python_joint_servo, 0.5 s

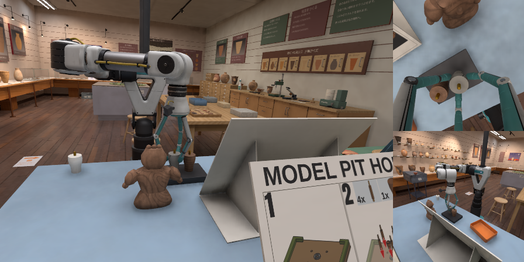R joints 102 15 -94 73 -86 89 28, 601 46 73, 0 0 -100, -87 -49 0, 37, tips 0 -24 199, 22 13 199, -21 12 199. Torso joints 256. Base. Camera 1269 -112 349, -91 31 -26, 31 95 6
arm.servo_j([1.772, 0.264, -1.634, 1.277, -1.493, 1.550, 0.494])
arm.gripper.move(0.037)
arm.move_thumb(0.000, -0.024, 0.199)
arm.move_index(0.022, 0.013, 0.199)
arm.move_middle(-0.021, 0.012, 0.199)
torso.move(0.256)
base.move(0.000, 0.000, 0.000)

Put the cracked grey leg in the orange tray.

arm.servo_j([1.850, 0.257, -1.592, 1.254, -1.441, 1.633, 0.484])
arm.gripper.move(0.021)
arm.move_thumb(0.000, -0.013, 0.196)
arm.move_index(0.007, 0.003, 0.194)
arm.move_middle(-0.008, 0.004, 0.195)
